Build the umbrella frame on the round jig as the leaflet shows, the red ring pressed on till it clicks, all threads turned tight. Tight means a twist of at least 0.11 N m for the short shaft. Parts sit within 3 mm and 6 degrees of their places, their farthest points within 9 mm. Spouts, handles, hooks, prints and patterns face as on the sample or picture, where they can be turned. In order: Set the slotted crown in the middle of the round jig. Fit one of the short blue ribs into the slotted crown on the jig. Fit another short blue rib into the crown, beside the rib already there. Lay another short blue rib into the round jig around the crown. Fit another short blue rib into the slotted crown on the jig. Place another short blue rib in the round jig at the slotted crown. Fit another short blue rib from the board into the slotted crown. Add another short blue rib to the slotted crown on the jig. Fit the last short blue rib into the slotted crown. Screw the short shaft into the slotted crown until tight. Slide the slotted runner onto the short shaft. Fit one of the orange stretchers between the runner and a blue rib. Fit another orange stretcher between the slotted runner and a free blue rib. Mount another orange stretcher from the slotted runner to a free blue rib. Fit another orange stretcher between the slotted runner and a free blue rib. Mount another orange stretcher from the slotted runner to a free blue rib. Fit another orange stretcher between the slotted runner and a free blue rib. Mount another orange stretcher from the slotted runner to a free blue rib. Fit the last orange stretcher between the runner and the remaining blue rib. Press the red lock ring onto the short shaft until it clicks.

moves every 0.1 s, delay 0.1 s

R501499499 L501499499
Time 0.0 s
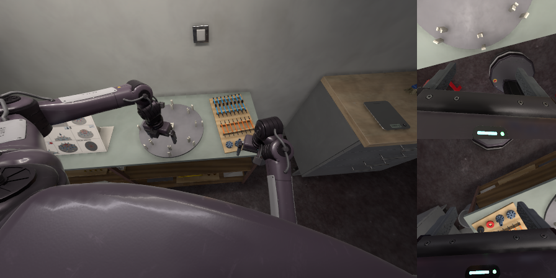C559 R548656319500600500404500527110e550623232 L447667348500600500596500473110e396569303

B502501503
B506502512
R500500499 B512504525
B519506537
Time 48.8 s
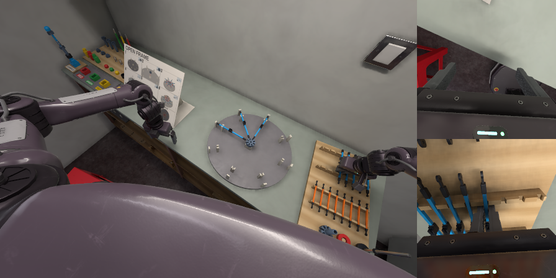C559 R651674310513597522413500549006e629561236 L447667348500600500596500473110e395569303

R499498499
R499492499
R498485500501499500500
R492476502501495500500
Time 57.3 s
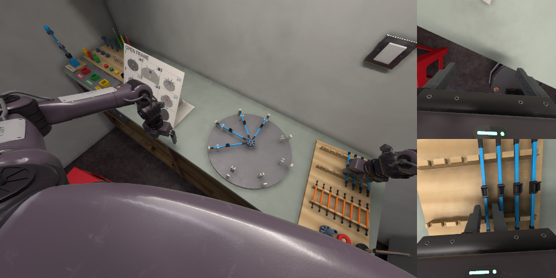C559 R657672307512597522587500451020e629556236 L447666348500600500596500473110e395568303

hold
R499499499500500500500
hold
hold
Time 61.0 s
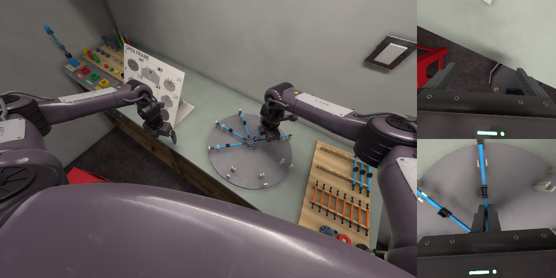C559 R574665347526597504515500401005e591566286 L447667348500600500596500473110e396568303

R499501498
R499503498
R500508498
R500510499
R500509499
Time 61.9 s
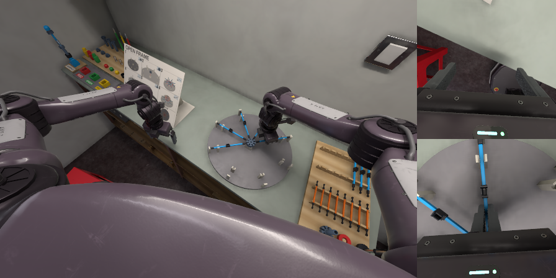C559 R574669346525597504515500401009e589569286 L447667348500600500596500473110e396568303

R500499499
R500493499
R502485498
R509477495500497500500
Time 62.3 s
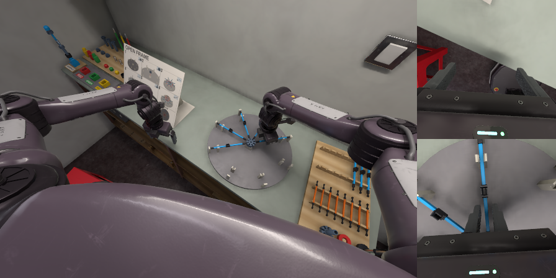C559 R574669346525597504515500401020e589568286 L447667348500600500596500473110e396568302

R518474490500494500500e523483491
R533481483500490500500e533483483
R547492477500487500500e540487473
R556499473500485500500e543490464
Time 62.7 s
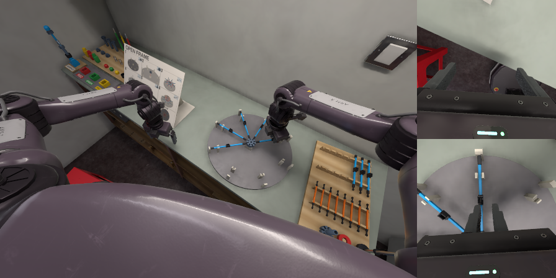C559 R582659343525597506524500403020e601562281 L447667348500600500596500473110e396568302

R559500471500484500500e541489459
R560500470500483500500
R560499471500483500500
R560499470500484500500
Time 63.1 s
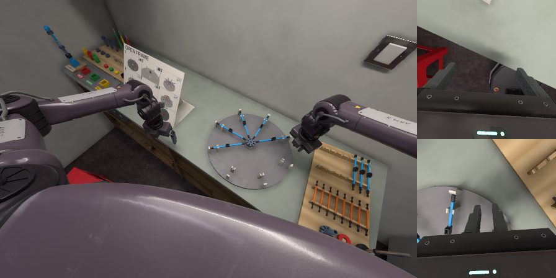C559 R606659331523597512547500412020e618557263 L447667348500600500596500473110e395568303

R559500470500484500500
R559500471500483500500
R560500471500483500500
R559499471500483500500e507495471
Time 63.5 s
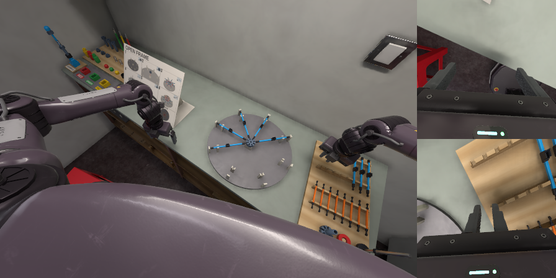C559 R633660318519597517567500426020e628554243 L447667348500600500596500473110e395568303

R557500472500483500500e505496478
R549506476501485500500e502498487
R538512480500488499500e500504496
R524513488500492499500
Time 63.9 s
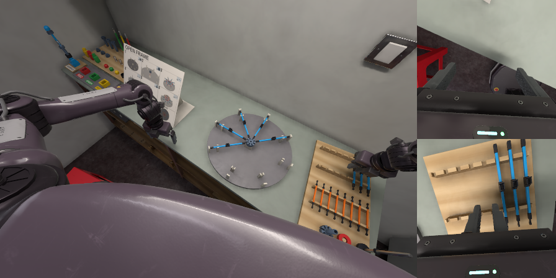C559 R657661307514597521583500444020e630552231 L447666348500600500596500473110e395568303

R511512494500496500500
R503506498
hold
R498499499
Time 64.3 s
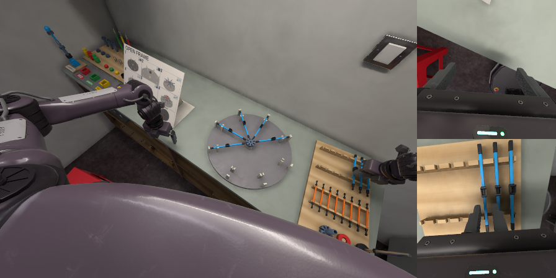C559 R664666303512597522587500451020e630554232 L447667348500600500596500473110e395568303

hold
hold
hold
R498499500
R497499500
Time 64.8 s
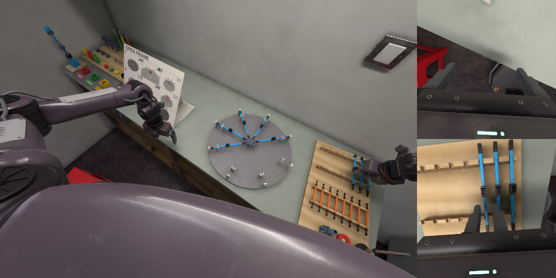C559 R664666303512597522587500451020e630554232 L447667348500600500596500473110e395568303

hold
hold
hold
R499502499
R499506499501499500500
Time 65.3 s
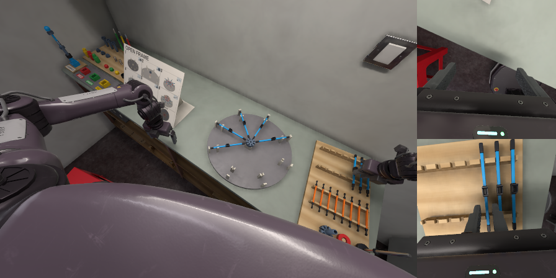C559 R664666303512597522587500451020e630554232 L447667348500600500596500473110e395568303

R499512499
R500516499
R500513500
R499508500500500499480
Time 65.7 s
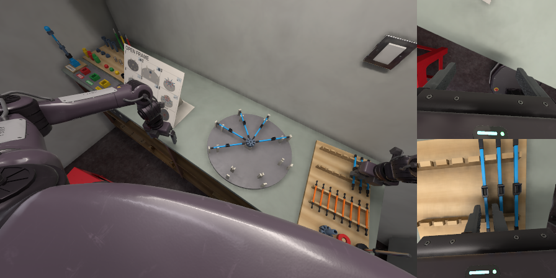C559 R664672303512597523587500452020e630556234 L447667348500600500596500473110e395568303

R499503499
R499500499500500500500
hold
hold
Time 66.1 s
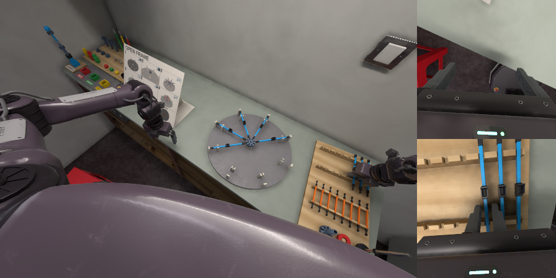C559 R664674303513597523588500452012e629558235 L447667348500600500596500473110e395568303

R499499499
R499497499
R499492499
R498485499500501500500
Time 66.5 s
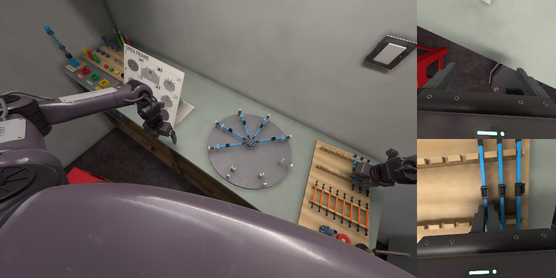C559 R664674303512597522588500452005e629557235 L447667348500600500596500473110e395568303

R492480501500504500500
R483479504500509500500
R469485509500518500500
R454492513500525500500
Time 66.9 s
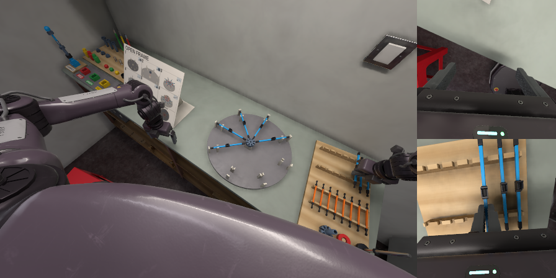C559 R660667304514597522584500446005e630554232 L447667348500600500596500473110e395568303

R443495517500529500500e496501524
R438494519500531500500
R437494518499532500500
R436495517499532500500
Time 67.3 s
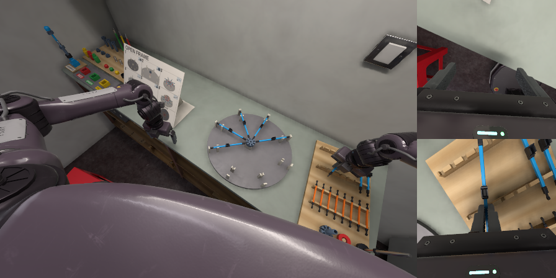C559 R637663312522597514555500416005e629554239 L447666348500600500596500473110e395568303

R436495517500532500500
R436494517500533500500e473510551
R435494517500533500500e465507555
R435495518500532500500e459499555
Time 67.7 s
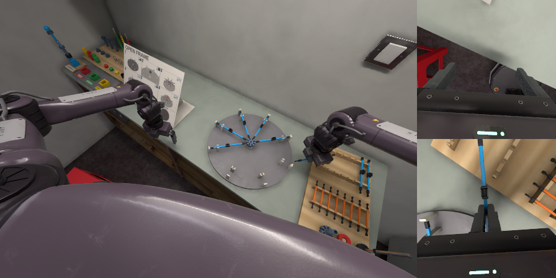C559 R610661319526597502509500400005e620559259 L447666348500600500596500473110e395568303

R436495517500532500500e452491554
R439495517500532500500e448488548
R448502514500528500500e450494538
R459510510501523500500e458502526
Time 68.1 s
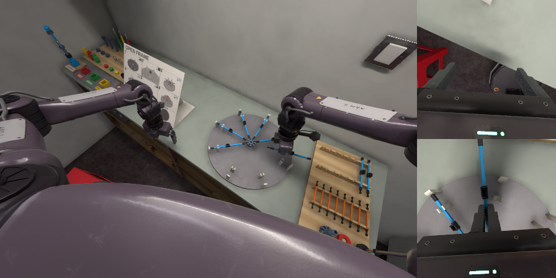C559 R582660327524596490462500408005e601556282 L447667348500600500596500473110e396568303

R476512506501515501500e471506516
R490511502500507501500e483505507
R497506499
R500502498
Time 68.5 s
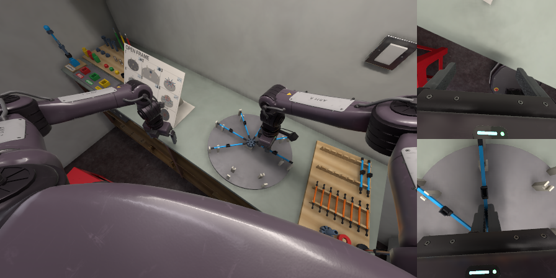C559 R570664331521597484441500419005e589557289 L447667348500600500596500473110e396568303

hold
hold
hold
hold
R502499498
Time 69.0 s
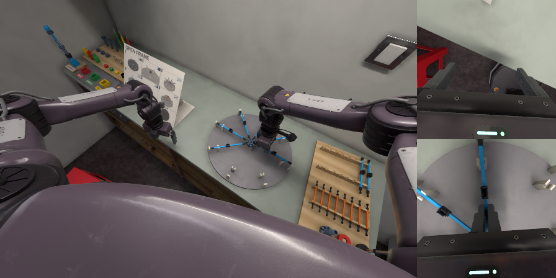C559 R570665331521597484441500419005e588558289 L447667348500600500596500473110e396568303

R503499498
hold
hold
hold
R501501499501500500500
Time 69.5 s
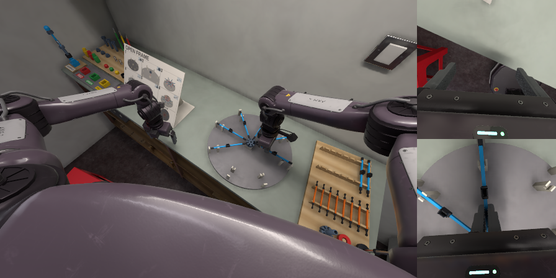C559 R570665331521597484441500419005e589558289 L447667348500600500596500473110e396568303

R501504498
R501508498
R501510499
R500508499
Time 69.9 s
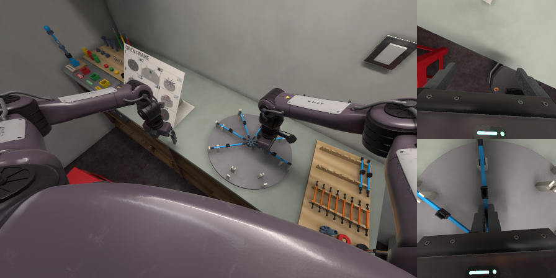C559 R570668331521597485441500419005e589559289 L447667348500600500596500473110e396568303

R500505498500500500515
hold
R501501499
hold
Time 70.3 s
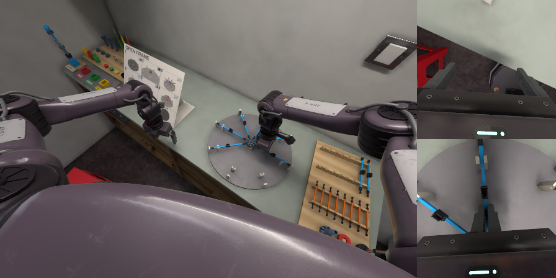C559 R570669331521597485441500419005e588560289 L447667348500600500596500473110e396568303

hold
hold
R500498498
R500492498
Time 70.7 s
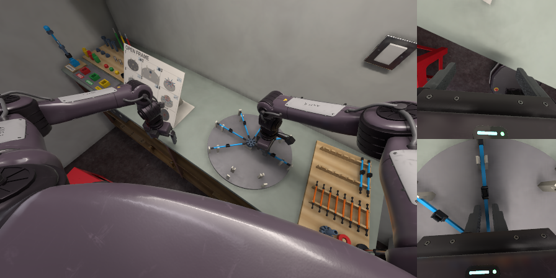C559 R570670331521597485441500419020e587561289 L447667348500600500596500473110e396568303

R502485498501499500500
R510477496500495500500
R520474493500490500500
R535482489500483500500
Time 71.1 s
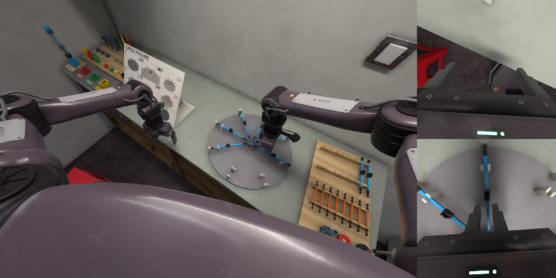C559 R573662330522597486445500416020e591557288 L447667348500600500596500473110e396568303

R550493484500476500500e533482480
R559499480500472501500e539485472
R563499479500471501500e543493462
R564500479500470500500e543505452 Le502502502
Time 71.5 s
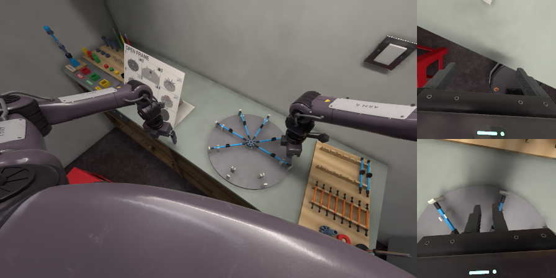C559 R595660323525597495479500402020e606548278 L447667348500600500596500473110e396568303

R564500480500470500500e539507448 Le502500502
R564499479500470500500e532503448 Le502499502
R564499479500470499500e526501448
R563500480500470499500e520503450
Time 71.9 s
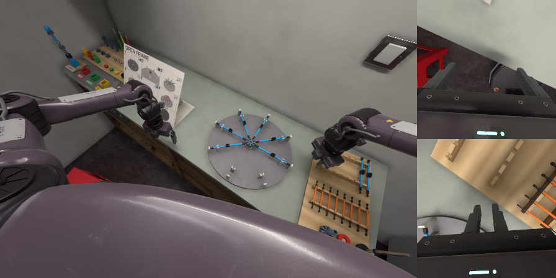C559 R623659315524597506524500403020e623549255 L447667348500600500596500473110e395568303

R563500480500470500500e513504455
R562499480500469500500e509503460
R561500480500469500500e505505470 Le503502502
R556502481500471499500
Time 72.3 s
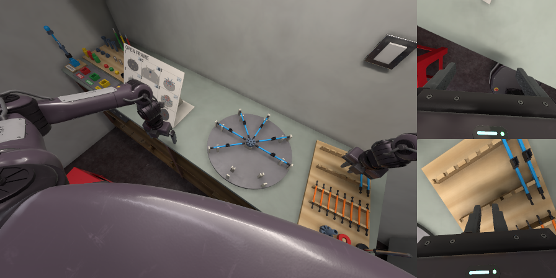C559 R650659306519597516564500424020e630550234 L447666348500600500596500473110e395568303

R548506483501475499500
R533513488500481500500
R518516493500488500500
R507510498
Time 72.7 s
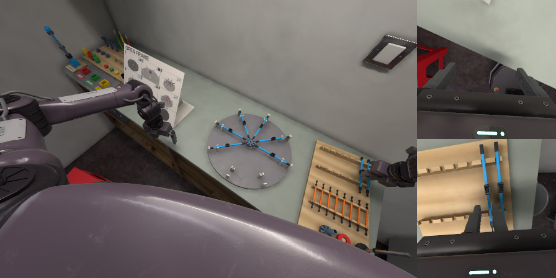C559 R669664300512597522586500449020e630553230 L446666348500600500596500473110e395568303

R501503499500499499500
hold
hold
hold
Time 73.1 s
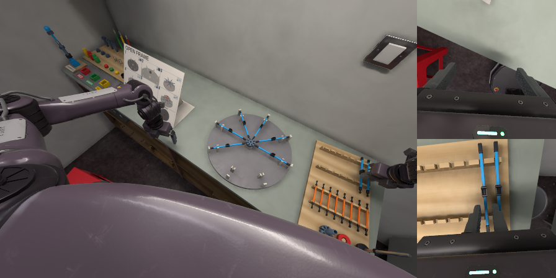C559 R670666300513597522587500451020e630554232 L447667348500600500596500473110e395568303

hold
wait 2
R498498500
hold
R498499499
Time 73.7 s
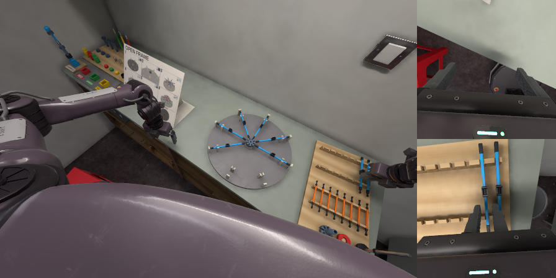C559 R670666300513597522587500451020e630554232 L447667348500600500596500473110e395568303

hold
R499499499
hold
R499501499
R499505499
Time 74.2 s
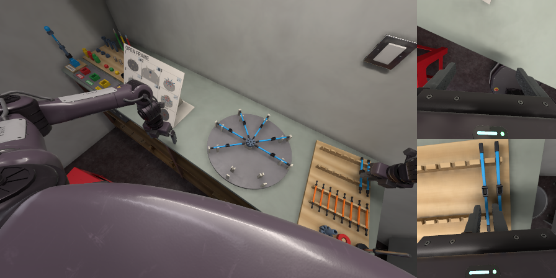C559 R670666300513597522587500451020e630554232 L447667348500600500596500473110e395568303

R499511499501499500500
R499516500
R500514499500500500500
R499509499500500500480
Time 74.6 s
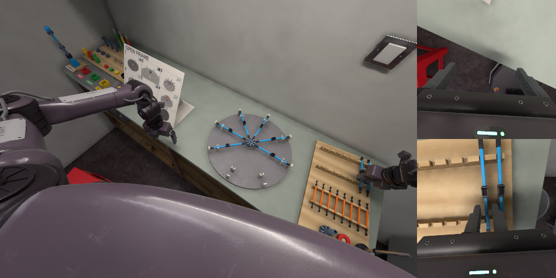C559 R670672300512597522588500452020e630556234 L447667348500600500596500473110e395568303

hold
R499500499
hold
hold
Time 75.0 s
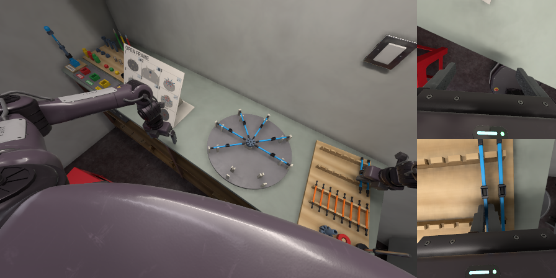C559 R670674300512597523588500452005e629558235 L447667348500600500596500473110e395568303

hold
R499498499
R499493499
R498486499500501500500
R492476501500505500500
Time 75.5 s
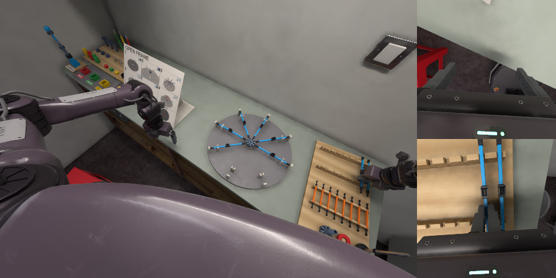C559 R670672300512597523587500451005e629557234 L446667348500600500596500473110e395568303

R484471503500511500500
R469477506500521500500
R454488508500531500500e500495506
R443495511499537500500
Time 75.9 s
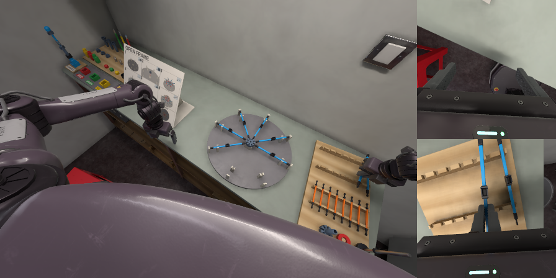C559 R660663302517597519573501432005e630553229 L446666348500600500596500473110e395568304

R438497513499539500500
R435498512500540500500
R434497512500540500500
R434497511500541500500e483509550
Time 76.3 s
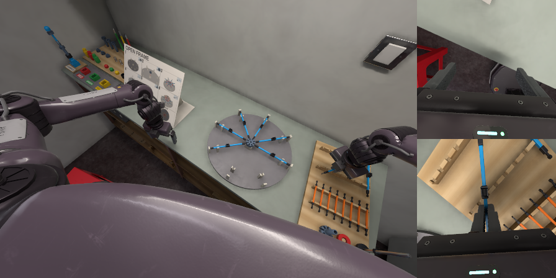C559 R633662308525597506523500403005e629554239 L447667348500600500596500473110e395568303

R434497511500541500500e477510553
R433497512500541501500e471508554
R432497511500541501500e466499554
R433496512500541500500e460490554
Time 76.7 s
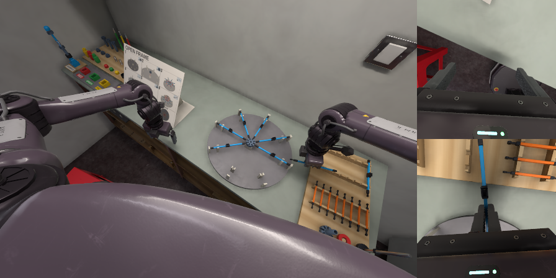C559 R604660313524597491463500407005e620558260 L447667348500600500596500473110e395568303

R433497512500541500500e457489548
R433497512500541500500e455489541
R435497511500540500500e456492534
R443502511500536500500e462504525
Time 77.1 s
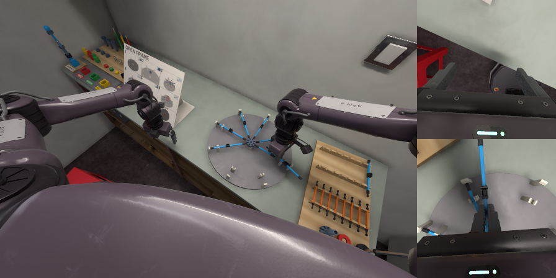C559 R575659319515596478416500445005e603553281 L447667348500600500596500473110e396568303

R453509508500532501500e472515515
R470514505501522501500
R485513502501511500500
R495509500
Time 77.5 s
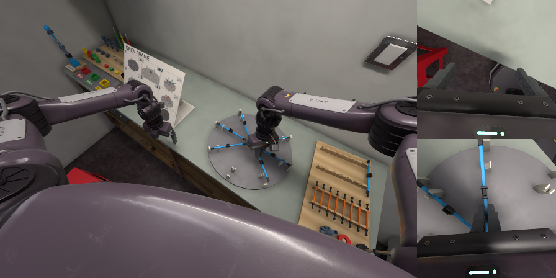C559 R557664323505597474402500483005e591557288 L447667348500600500596500473110e396568303

hold
hold
R501499498500501500500
hold
